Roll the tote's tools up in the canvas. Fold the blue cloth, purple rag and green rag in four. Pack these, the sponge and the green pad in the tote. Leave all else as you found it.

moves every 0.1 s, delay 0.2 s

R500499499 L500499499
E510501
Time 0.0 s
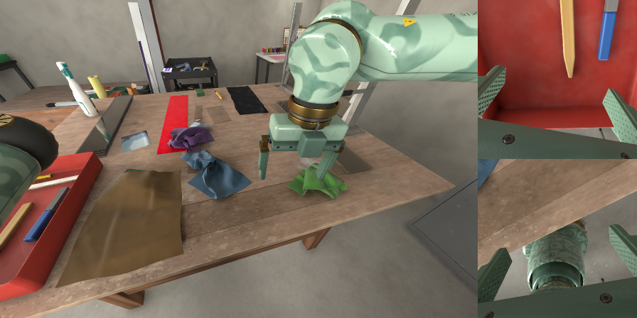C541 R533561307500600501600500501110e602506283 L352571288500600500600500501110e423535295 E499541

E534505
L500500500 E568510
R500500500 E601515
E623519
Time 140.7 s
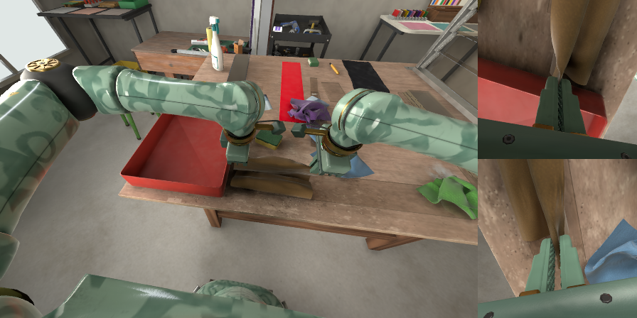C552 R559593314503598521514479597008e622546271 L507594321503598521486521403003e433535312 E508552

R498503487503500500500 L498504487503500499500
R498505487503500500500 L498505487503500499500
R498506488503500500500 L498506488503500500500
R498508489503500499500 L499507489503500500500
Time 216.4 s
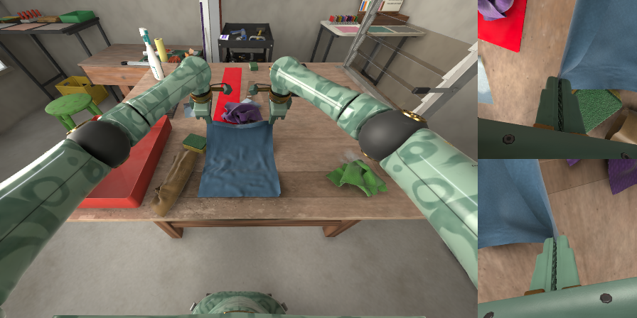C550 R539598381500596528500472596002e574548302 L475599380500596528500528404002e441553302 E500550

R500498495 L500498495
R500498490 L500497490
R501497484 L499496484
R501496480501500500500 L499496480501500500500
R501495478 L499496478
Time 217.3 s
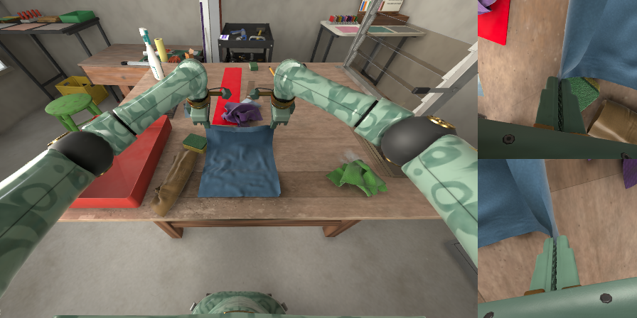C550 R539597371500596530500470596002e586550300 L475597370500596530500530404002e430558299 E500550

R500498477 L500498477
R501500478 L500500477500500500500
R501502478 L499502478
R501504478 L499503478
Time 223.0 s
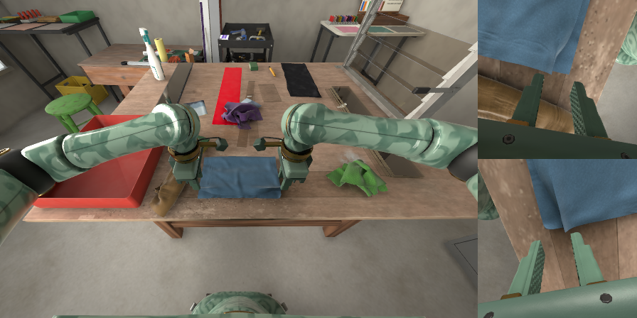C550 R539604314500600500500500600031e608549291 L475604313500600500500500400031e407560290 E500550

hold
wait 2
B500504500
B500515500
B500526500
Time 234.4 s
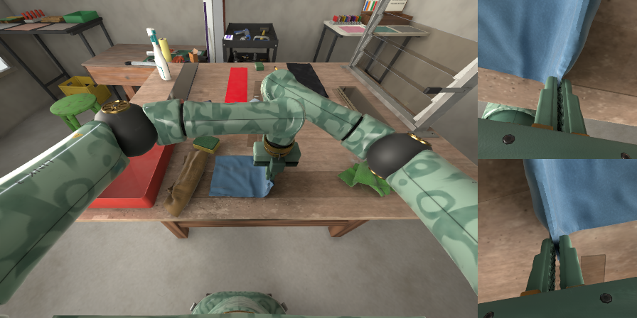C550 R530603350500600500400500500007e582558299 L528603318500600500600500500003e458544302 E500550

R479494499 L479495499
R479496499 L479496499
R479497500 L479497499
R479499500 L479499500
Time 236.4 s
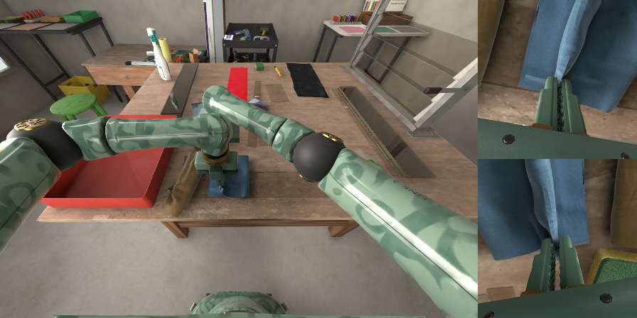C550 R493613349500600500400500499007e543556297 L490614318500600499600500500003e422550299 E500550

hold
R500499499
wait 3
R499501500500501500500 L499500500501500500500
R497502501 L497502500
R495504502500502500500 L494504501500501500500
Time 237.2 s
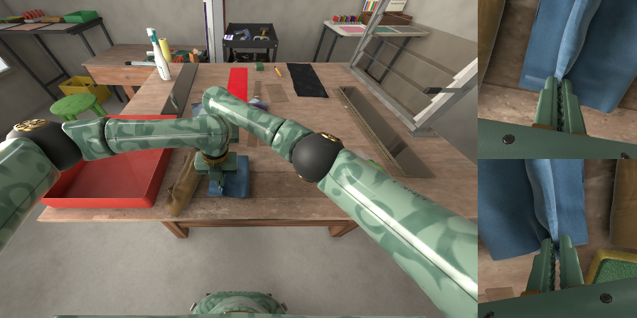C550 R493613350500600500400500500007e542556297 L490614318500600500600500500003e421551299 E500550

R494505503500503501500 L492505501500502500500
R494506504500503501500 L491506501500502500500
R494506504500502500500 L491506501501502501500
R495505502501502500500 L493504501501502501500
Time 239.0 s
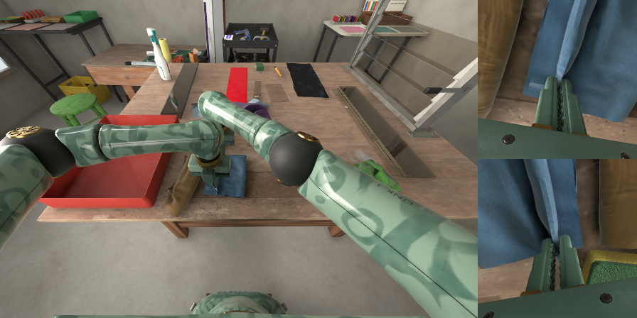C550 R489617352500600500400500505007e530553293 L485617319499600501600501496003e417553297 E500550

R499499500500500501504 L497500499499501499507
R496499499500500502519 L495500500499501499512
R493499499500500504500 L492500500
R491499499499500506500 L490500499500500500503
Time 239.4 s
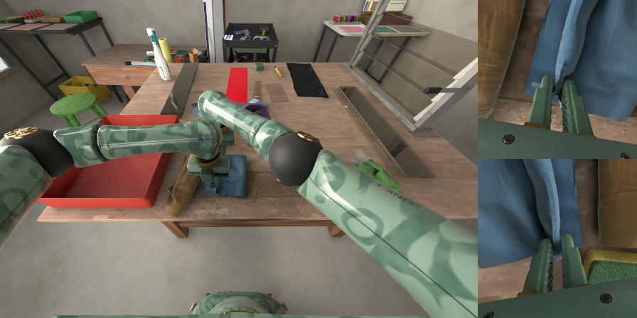C550 R488617352499600500400499505024e530553293 L484618319500600500600500495011e417553296 E500550

R490498500499500507500 L489499499
R489497500500500507500 L489498500
R489497500501500507500 L489497500
R491495499500500507503 L490496500
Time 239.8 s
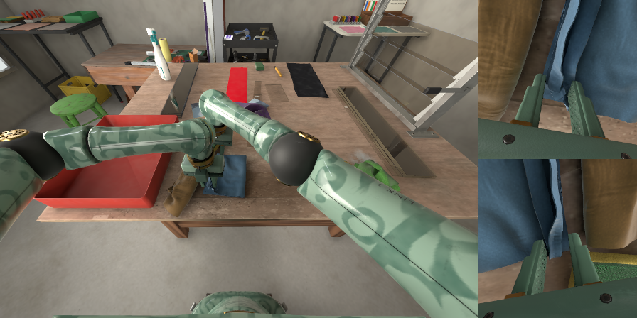C550 R485617352491600499401491505026e531553293 L480617319500600500600500495027e413553295 E500550

R495492499 L493493500
R499489499 L496490500500500500503
R501488499 L499488499
R502488498 L499488500
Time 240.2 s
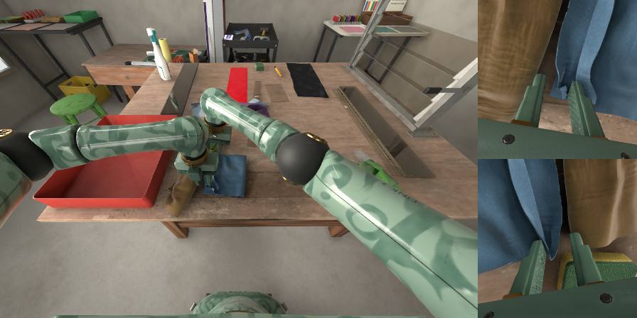C550 R482615352483599500402483505029e534554295 L476615319501600500600500495028e410552293 E500550

R501488498 L499488500
R501488498 L499488499
R502488498 L499487499
R502488498 L499488499
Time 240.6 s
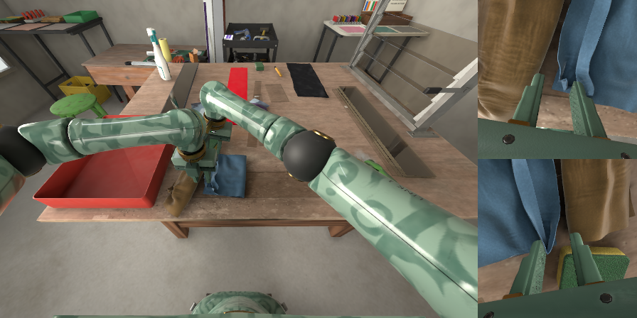C550 R482610351483599500402483505029e538554296 L476611319501600500600499495030e409549294 E500550

R501490499 L500490500
R500492499 L500493500
hold
hold
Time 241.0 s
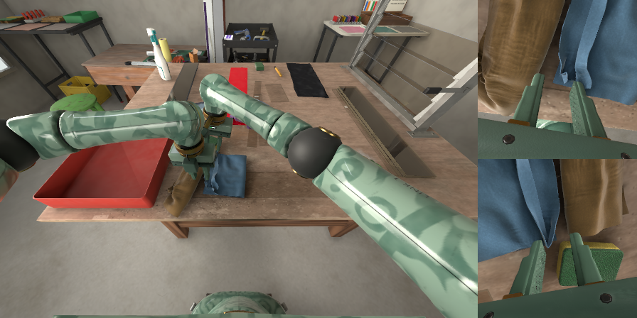C550 R482605351483599500402483505029e540553297 L476606319501600500600499495030e408546294 E500550

hold
R508492498500503498500
R517483496500506496500 L500499499
R527473493500509493500e529492510
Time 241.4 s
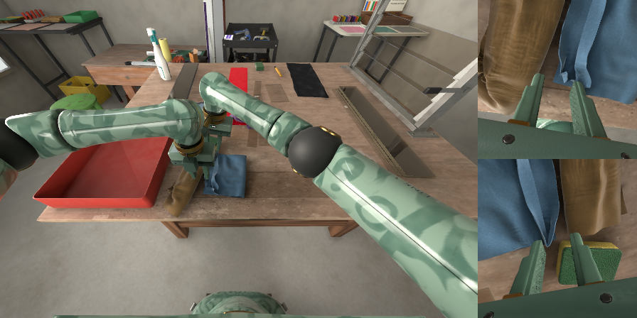C550 R484604351484599500401484507029e541553298 L476606319501600500600499495030e408545294 E500550

R534467490499511491500
R539466490498513491500
R542472490498515492500
R543480490498518494500
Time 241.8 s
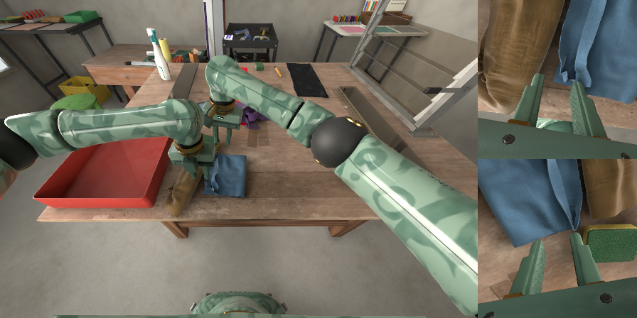C550 R494593348493600501402493519029e551550301 L476606319501600500600499495030e408545294 E500550

R542487491498519497500
R542492491499520499500
R542494491499520500500
R542495491499520500500
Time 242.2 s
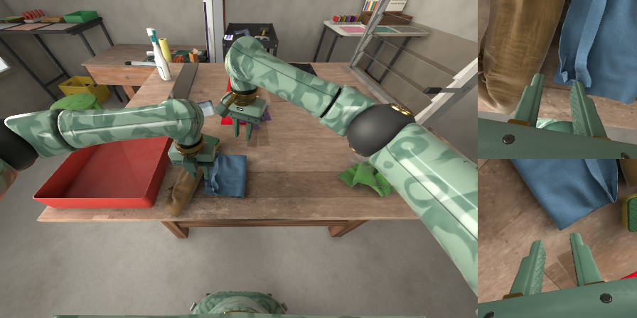C550 R511586345499600501410499543029e567545303 L476606319501600500600499495030e408545294 E500550

R543495492499521499500
R543495492499521499500
R543495491499520500500
R542495491499520500500
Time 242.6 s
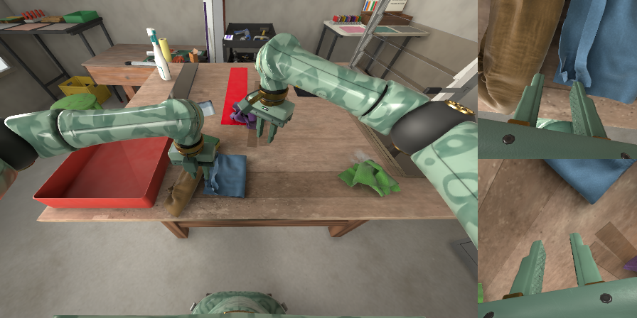C550 R528584341500600501426499568029e585543301 L476606319501600500600499495030e408545294 E500550

R542495492499521500500
R543495492499521500500
R542495491499520500500
R542494491499520499500
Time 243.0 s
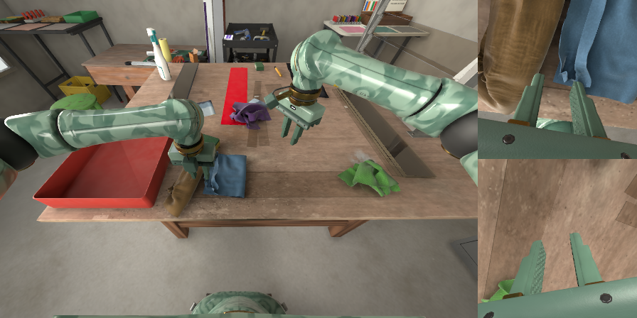C550 R546582338499600501449499586029e601540295 L476606319501600500600499495030e408545294 E500550

R541495492499519499500
R534496494499516500500
R525497495500512500500
R513498497500507499500
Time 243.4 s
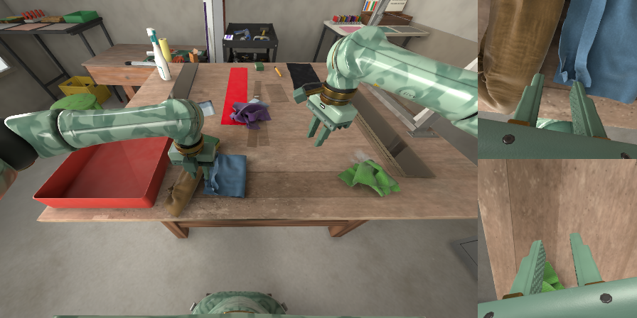C550 R563580335499600500475500597029e614537287 L476606319501600500600499495030e408545294 E500550

hold
hold
hold
L502499501500504500503
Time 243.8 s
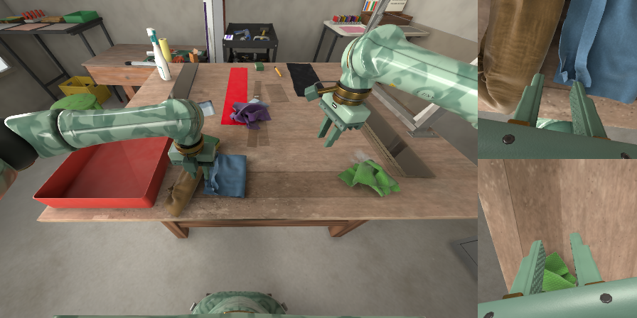C550 R568580334500600500483500599029e619535284 L476606319501600500600499495030e408545294 E500550

L505499502500508500509
L507499503500513500500
L509499504500517500506
L510498504500519500500e511507504
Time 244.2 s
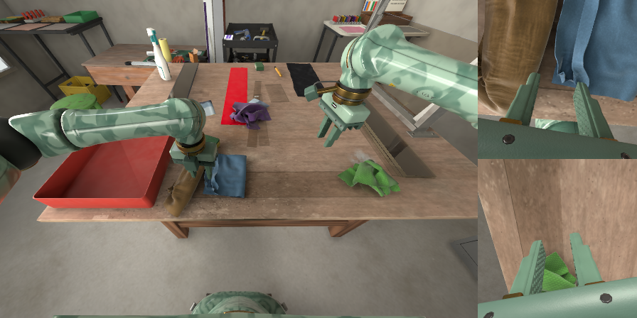C550 R567580334500600500483500599029e618535284 L477606320501600500599499487039e409545294 E500550

L510498504500519501506
L510499505500518500500
L510499505500518500506
L510499505501519500500
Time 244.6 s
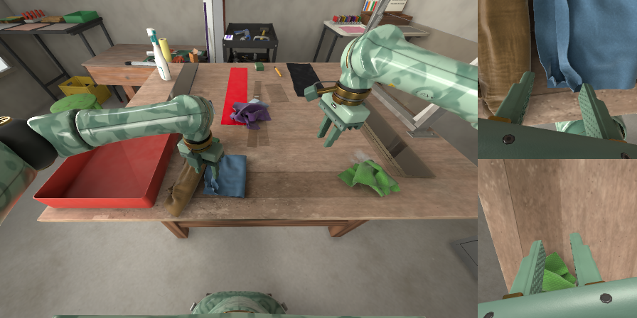C550 R567580334500600500483500599029e618535284 L481605322500600499592500461051e413548296 E500550

L510498504501519500506
L510498504500518500500
L510498505500518500506
L510499505501519500500
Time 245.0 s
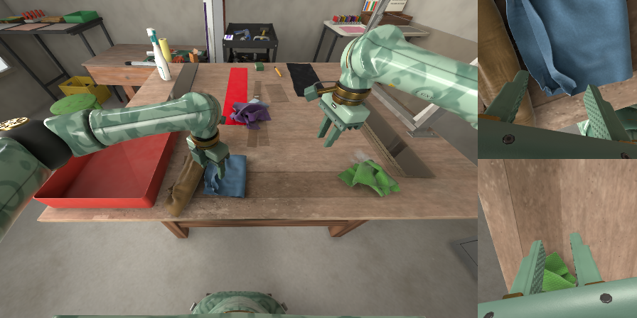C550 R567580334500600500483500599029e618536284 L485605324500600499578499438063e417549298 E500550

L510500504501519500504
L510502504500518500500
L509503504499518500503
L508504504499519500500
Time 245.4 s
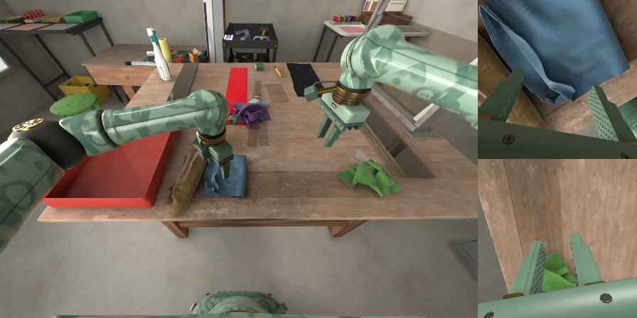C550 R567580334500600500483500599029e618536284 L489605326500600500559500419073e422551299 E500550

L508504503500519500504e510511501
L508505503500518499500
L508506503499518499503
L507506503499518500500
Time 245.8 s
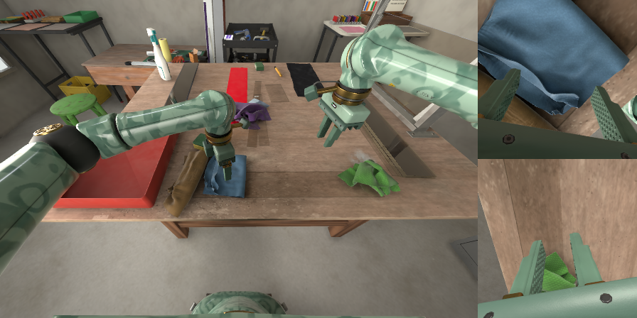C550 R567580334500600500483500599029e618535284 L493607328500600498535498406080e427554300 E500550

L507506502499519500504
L507505503499519500500
L506508502499517499500
L503515502500511500500
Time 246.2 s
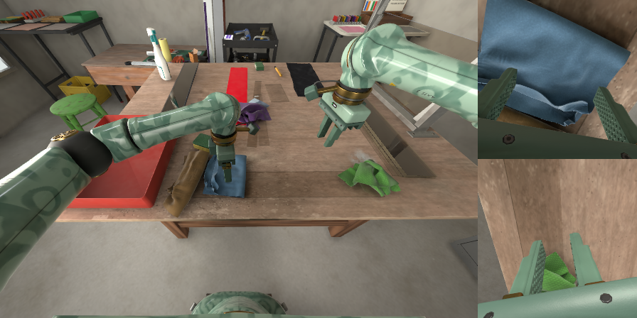C550 R567580334500600500483500599029e618535284 L496609329500600496509496400087e431557300 E500550

L501520501500505500500
L499520500
L498515500
L499508500
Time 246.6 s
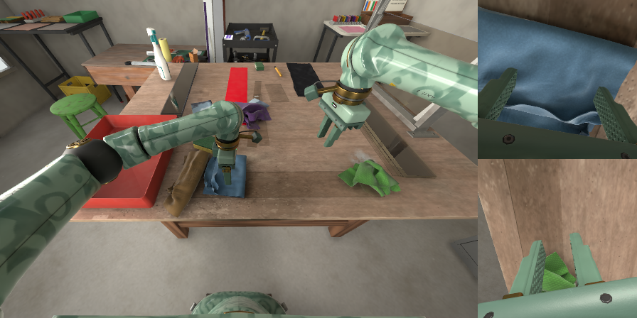C550 R567580334500600500483500599029e618535284 L497616330500600495495495400087e434562299 E500550

hold
hold
hold
L497499499
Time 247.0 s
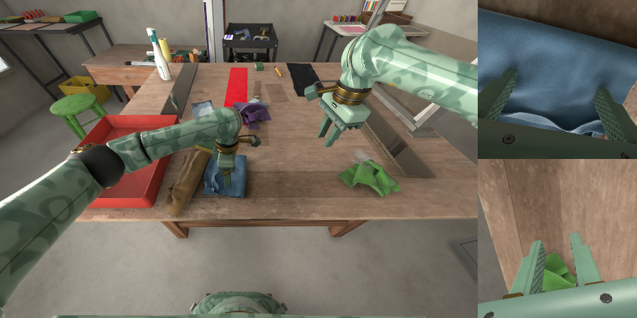C550 R567580334500600500483500599029e618535284 L497619330500600495495495400087e434564298 E500550

L495500499
L493500500
L492500500
L491500500
L490500499
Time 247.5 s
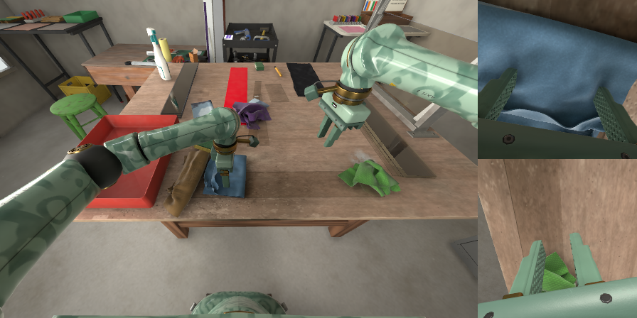C550 R567580334500600500483500599029e618535284 L495619330500600495495495400087e432564297 E500550

L490500499
L490500500501500499500
L490500500
L491499500
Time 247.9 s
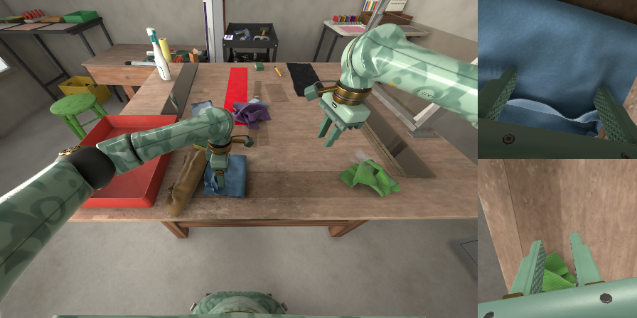C550 R567580334500600500483500599029e618535284 L491619330500600495495495400087e428565296 E500550

L490499500
L490500500
L490500500
L490500500
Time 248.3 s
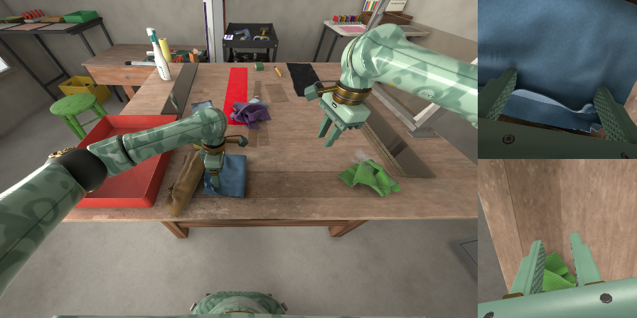C550 R567580334500600500483500599029e618535284 L487619330501600496495496400087e424565295 E500550

L491500500
L491500500
L490500500
L490500500
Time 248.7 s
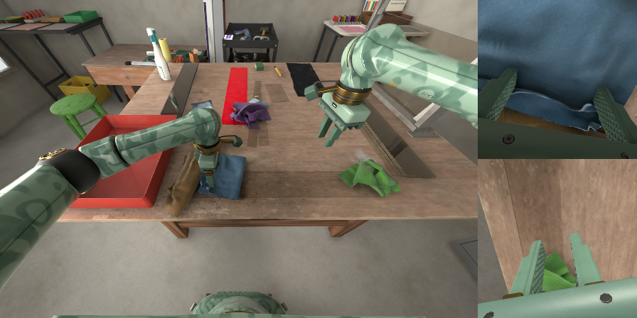C550 R567580334500600500483500599029e618535284 L483619330501600496495496400087e422565294 E500550

L492500500
L495499500e498503498
L498499500
hold
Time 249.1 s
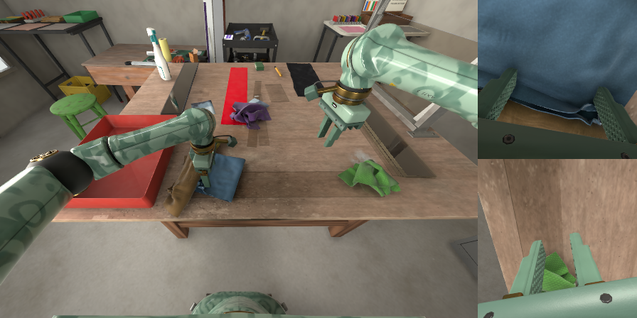C550 R567580334500600500483500599029e618535284 L479620331501600496495496400087e419565293 E500550

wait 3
L500500499
L500501499
hold
L499501500
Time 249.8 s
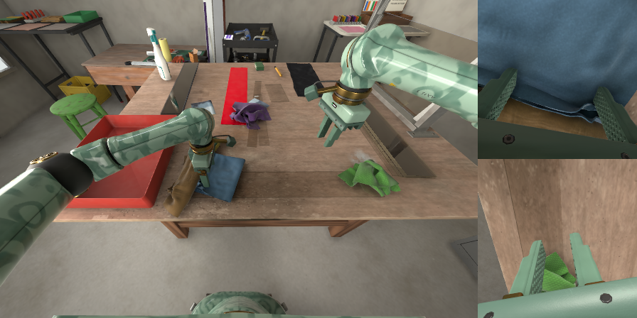C550 R567580334500600500483500599029e618535284 L479620331501600496495496400087e419566293 E500550

hold
L501501500
L503501499500499500500
L505501499500498501500
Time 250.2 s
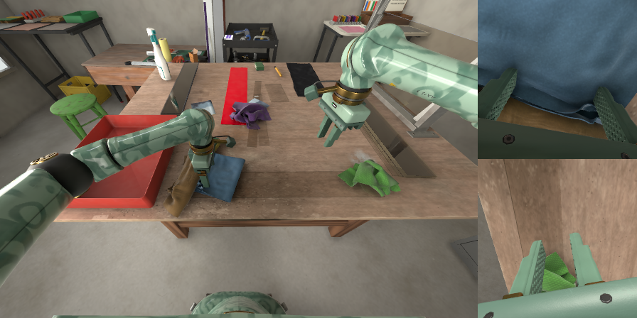C550 R567580334500600500483500599029e618535284 L479620331501600496495496400087e419566293 E500550

L506501499500497501500
L508501499500496500500
L509500499500496500500
L509500500500496500500
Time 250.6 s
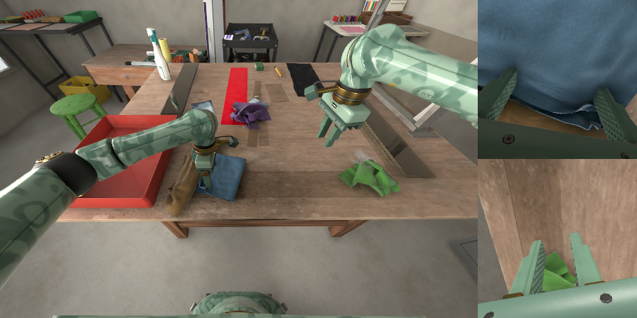C550 R567580334500600500483500599029e618535284 L481621331500600496498496400087e420566294 E500550

L508501500500496500500
L508500499500495500500
L509500499500496500500
L509501499500496500500
